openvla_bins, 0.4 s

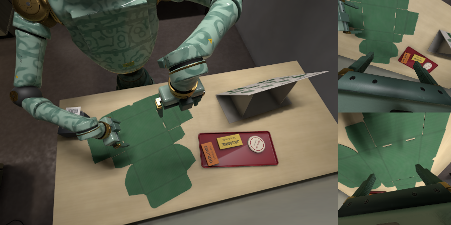R -221 99 745, 29 21 93, -44 -83 33, 110. L 30 -16 512, -2 38 92, 94 -31 15, 110. Base. Camera 853, 2 -38 -92

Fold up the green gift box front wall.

134 127 134 128 128 128 188 113 124 158 127 143 160 255 128 128 128
